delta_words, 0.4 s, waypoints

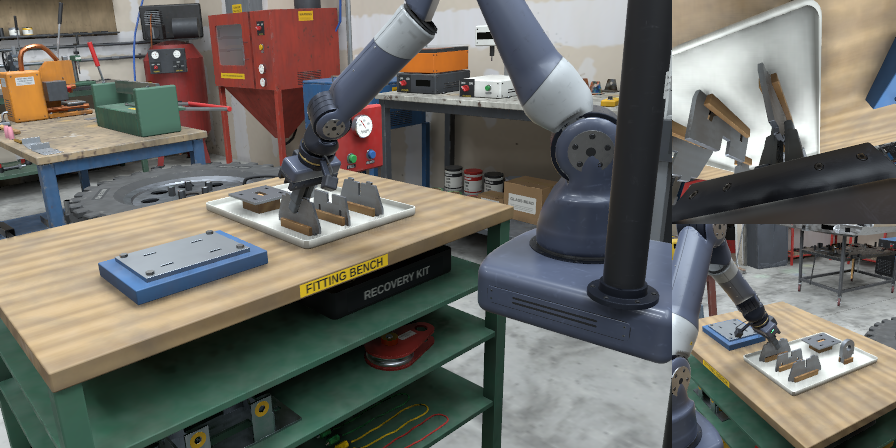R -95 337 1182, -34 85 41, -77 0 -64, 6. Base. Camera 393, -2 31 95, 100 5 0

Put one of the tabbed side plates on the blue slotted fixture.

R left 7 up 98 near 6 ccw 4 close 6 B500500500
